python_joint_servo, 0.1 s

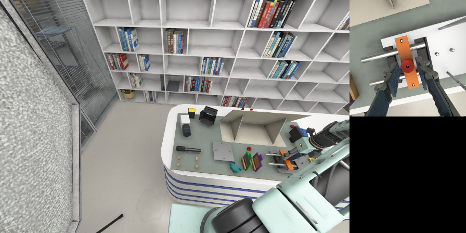R joints 59 58 11 78 -6 40 -50, 427 -467 87, 13 0 -99, 0 -100 0, 35. Torso joints 384. Base. Camera 0 144 786, 69 7 -72, 11 -99 0
arm.servo_j([1.033, 1.007, 0.195, 1.367, -0.099, 0.701, -0.864])
arm.gripper.move(0.035)
torso.move(0.384)
base.move(0.000, 0.000, 0.000)

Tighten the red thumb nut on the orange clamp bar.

arm.servo_j([0.946, 1.040, 0.130, 1.270, -0.134, 0.822, -0.794])
